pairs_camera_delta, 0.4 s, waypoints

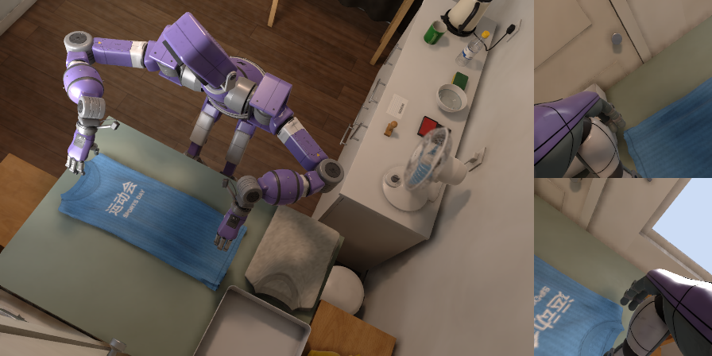R -616 -55 1495, -17 39 90, -43 80 -43, 70, tips 15 4 125, 21 89 125, 4 89 125, -13 90 122. L -145 189 1477, -17 39 91, 42 -80 42, 70, tips 15 -4 125, 21 -89 126, 4 -89 125, -12 -90 122. Base. Camera 2426, 16 -39 -91

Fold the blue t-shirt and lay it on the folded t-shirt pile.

R: position x=+1 y=+0 z=+0 rotation rx=+0.0 ry=-0.1 rz=+0.0 grip=+1 thumb thumb_x=+0 thumb_y=+0 thumb_z=+0 index index_x=+0 index_y=-1 index_z=+0 middle middle_x=+0 middle_y=+0 middle_z=+0 ring ring_x=+0 ring_y=-1 ring_z=+0 | L: position x=+1 y=+0 z=+0 rotation rx=+0.0 ry=-0.1 rz=+0.0 grip=+1 thumb thumb_x=+0 thumb_y=+0 thumb_z=+0 index index_x=+0 index_y=+0 index_z=+0 middle middle_x=+0 middle_y=+0 middle_z=+0 ring ring_x=+0 ring_y=+0 ring_z=+0 | base forward=-10 left=+29 turn_left=-4.3
